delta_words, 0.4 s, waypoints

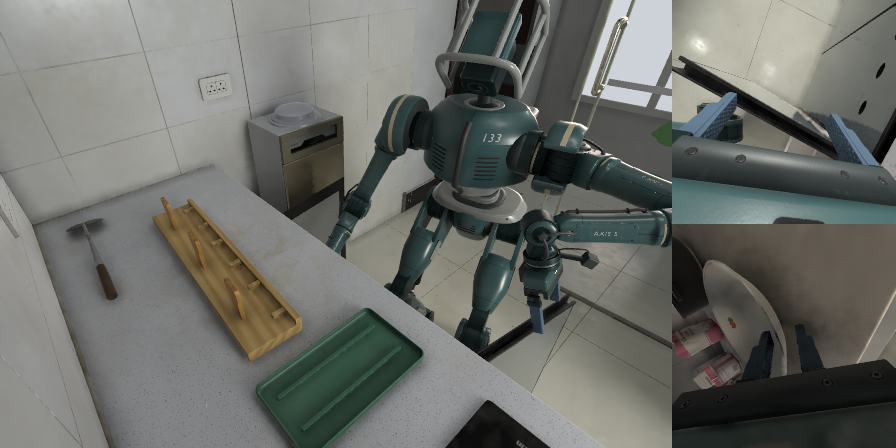R -184 1029 789, -40 70 -59, 40 71 58, 28. L 448 664 575, 25 94 -23, -64 -2 -76, 110. Base. Camera 1057, -2 58 81, 100 3 0

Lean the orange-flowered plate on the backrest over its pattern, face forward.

R right 0 tipaway 0 close 28 L right 0 tipaway 0 B500500500
